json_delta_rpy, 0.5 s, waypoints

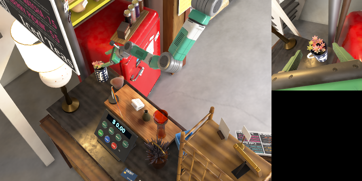R -523 -263 1104, -72 -36 -59, -45 89 0, 92. Base. Camera 541 -1153 2783, -38 40 -83, 80 60 -7

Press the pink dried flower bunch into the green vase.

{"arm": {"position": {"x": -50.8, "y": -26.7, "z": -40.9}}, "base": {"forward": 0.1, "left": 0.0, "turn_left": 0.0}}
